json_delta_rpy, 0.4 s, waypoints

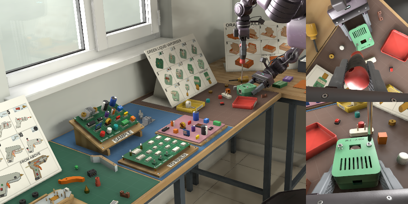R 454 -68 758, 20 87 -45, 97 -23 -1, 66. L 482 -49 957, 0 0 -100, -73 69 0, 33. Base. Camera -827 1508 1478, 75 -56 -36, -62 -78 -6

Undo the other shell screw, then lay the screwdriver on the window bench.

{"right": {"position": {"x": -0.1, "y": 0.0, "z": 0.1}, "grip": 0.51}, "left": {"position": {"x": -1.6, "y": 1.3, "z": 0.1}, "rotation": {"roll": -0.3, "pitch": -0.1, "yaw": -31.1}, "grip": 0.21}, "base": {"forward": -0.1, "left": 0.1, "turn_left": 0.0}}
